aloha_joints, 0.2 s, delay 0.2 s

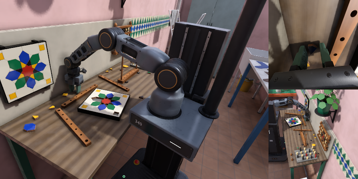R joints 83 68 61 0 50 70, 133 -583 24, 0 0 -100, -46 89 0, 33. Torso joints 552. Base. Camera 616 210 561, -71 -49 -50, -61 79 10
[1.446, 1.195, 1.064, 0.003, 0.879, 1.215, 0.35, 0.552, 0.000, 0.000, 0.000]

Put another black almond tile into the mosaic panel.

[1.446, 1.204, 1.060, 0.003, 0.872, 1.214, 0.00, 0.552, 0.000, 0.000, 0.000]
